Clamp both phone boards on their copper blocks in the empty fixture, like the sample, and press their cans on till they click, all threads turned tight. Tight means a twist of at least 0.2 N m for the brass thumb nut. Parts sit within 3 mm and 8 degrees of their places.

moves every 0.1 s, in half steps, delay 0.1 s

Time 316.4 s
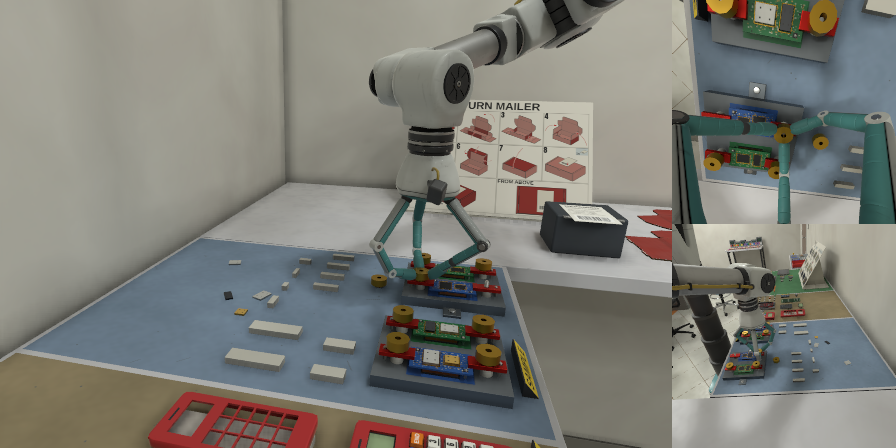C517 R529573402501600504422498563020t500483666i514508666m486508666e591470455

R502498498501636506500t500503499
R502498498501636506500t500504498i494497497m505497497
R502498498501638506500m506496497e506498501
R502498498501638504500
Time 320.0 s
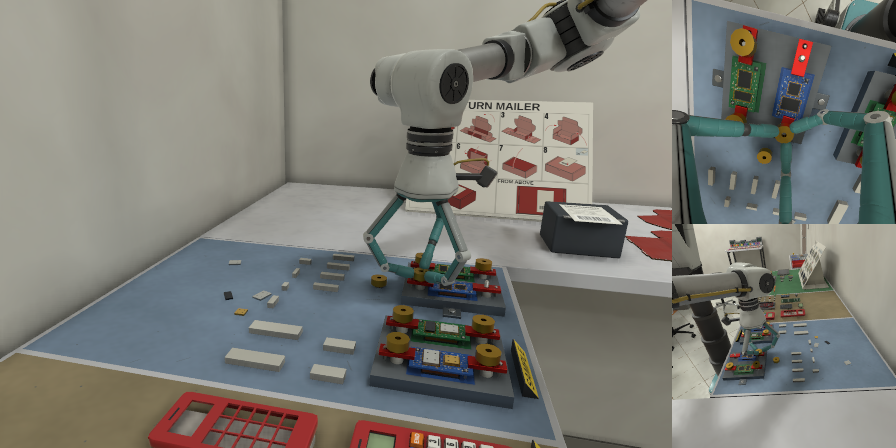C517 R529573402502600505450505414018t500486663i515507666m488510666e596479452

Rt500510497i477491484m517486487
Rt500503499i491497495m506494496
Rt500499500i500500501m500500501
Rt500498500i501501500m499501500
Ri501501500m498501500
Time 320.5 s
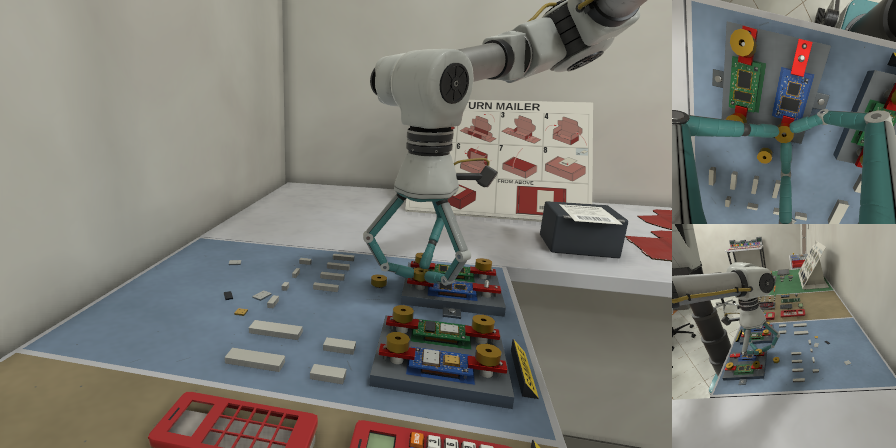C517 R529573402502600505449505414020t500486662i516506667m487511667e596479452

hold
R502498498
R502494498t500499500
R500486498t500496501i502501500m499500500
R492472502500504500500t500495501i503502500m497501500
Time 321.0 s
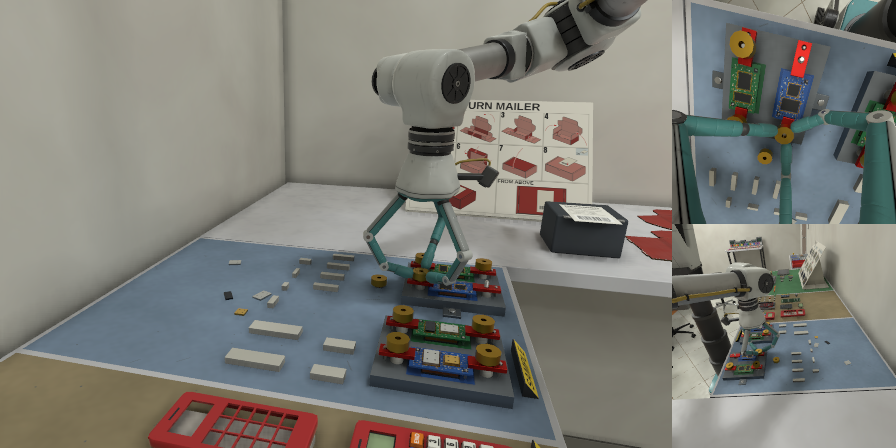C517 R530573402501600504449504414022t500484663i516507667m486512667e596479452

R483462508502508498500t500498500
R463464519503518497500t500499501i503503500m496501500
R445474529505526495500t500498503
R434492536505530493500t500497504m497500501
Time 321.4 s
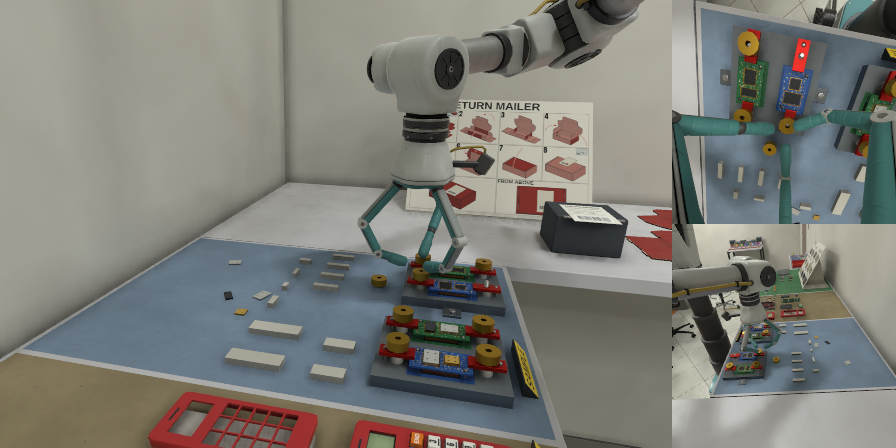C517 R527568404502600505445505416029t500480663i520509667m483513667e595478452

R436508535505528493500t500497503
R455528527505520495500i500501500
R473540516504514499500
R489538507
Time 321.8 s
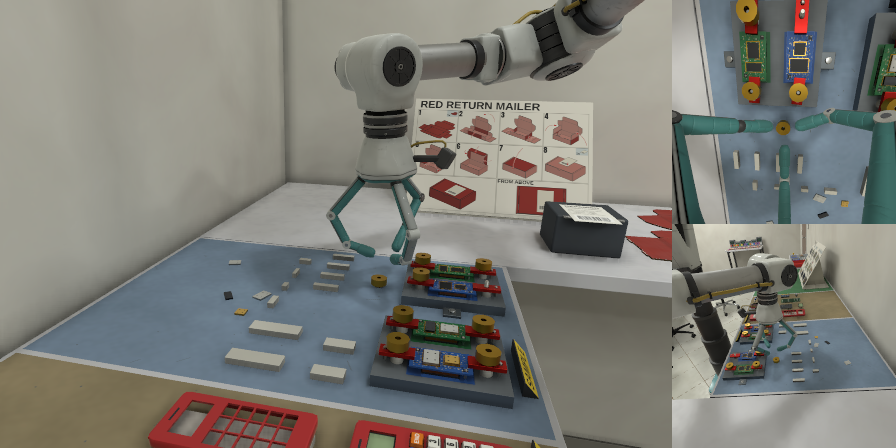C517 R517569410507600506433509426034t500477667i521511667m480512667e588484450

R498526500
R500512498502500500500
hold
R500500498
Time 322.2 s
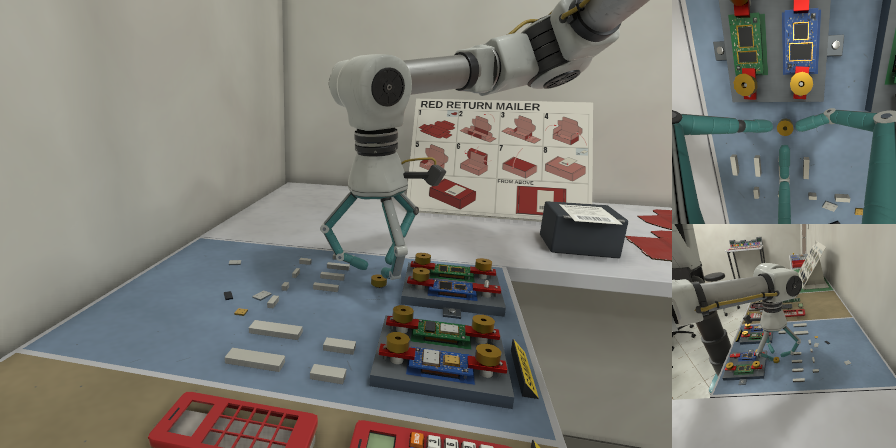C517 R515574411508599507431511428034t500477667i521512667m480512667e586487448

R502500498
Rm499499500
hold
hold
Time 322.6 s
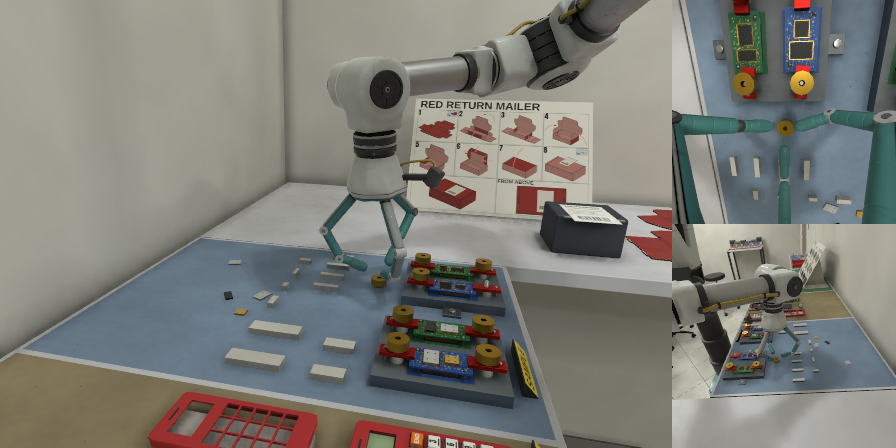C517 R515575411508599508431511428035t500477667i521512667m479512667e586487448

hold
R502500498
R502504498
R503510497
R503516497
R502520498
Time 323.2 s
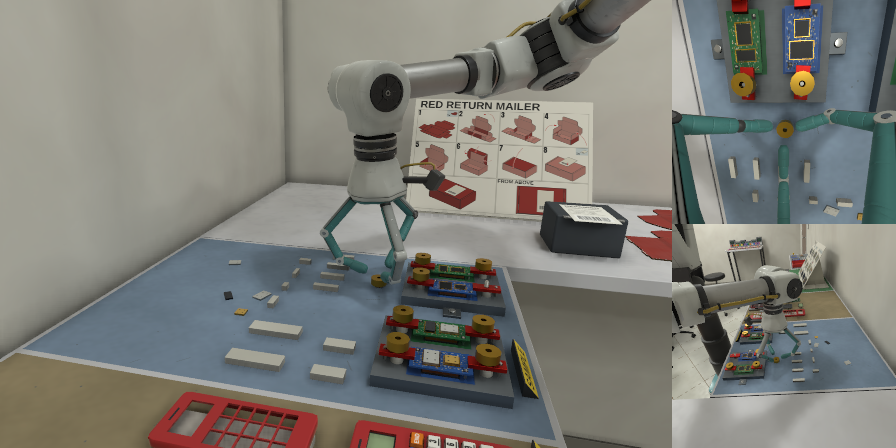C517 R516576411508599508431511428035t500477667i521512667m479511667e586487448

R502522498
R502522498e500500500
hold
hold
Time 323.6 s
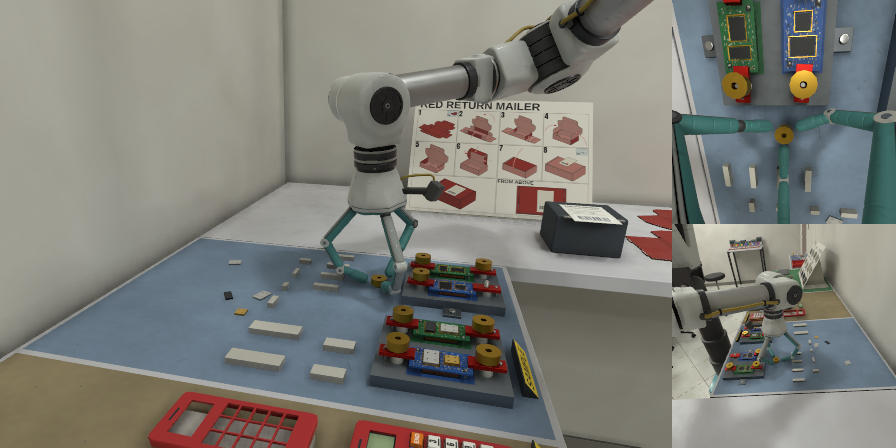C517 R516580411508599508431511428035t500477667i521512667m479511667e586489447

R500500498
Rt500503500i498499500m503499500
Rt500505500i496498500m505498500
hold
Rt500505500i496498500m504498500
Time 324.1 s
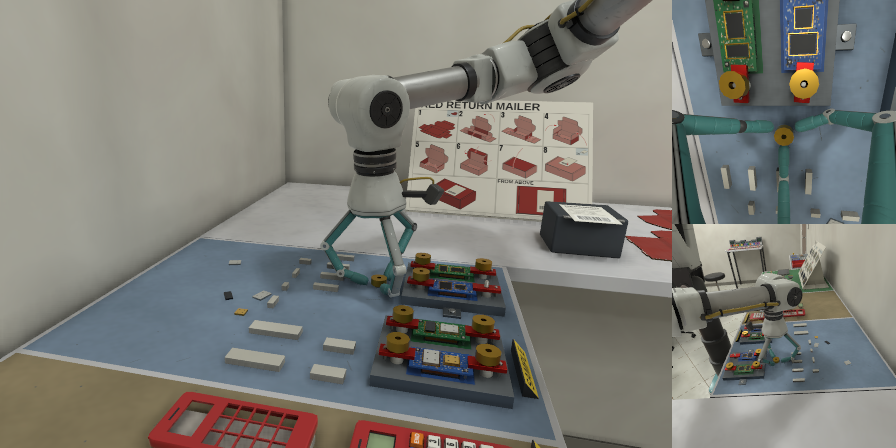C517 R516581411508599508431511428028t500480667i518510667m483510667e586488447

Rt500505500i496498500m504497500
Rt500505500m504497500
Rt500501500i500499500m501500500
Rt500502498i497498498m503498498
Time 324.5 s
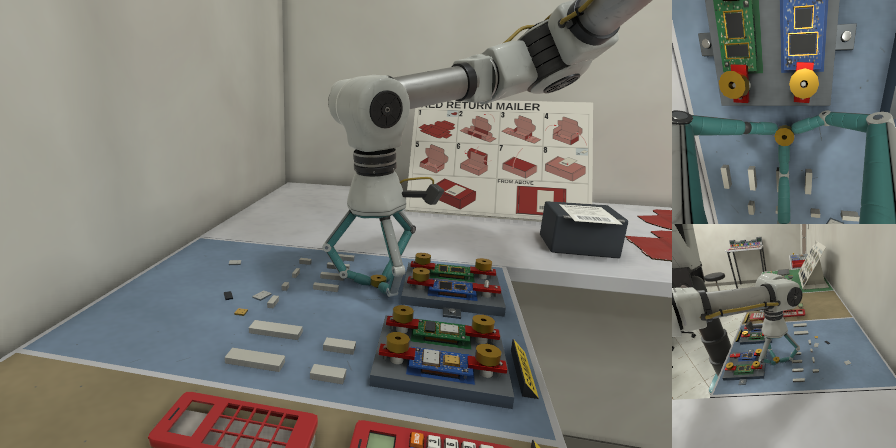C517 R516581411508599508431511428021t500484668i516509668m485508668e586488447

Rt500505497i494496497m506496496
Rt500506496i492496496m508495495
hold
R502494498m507496496
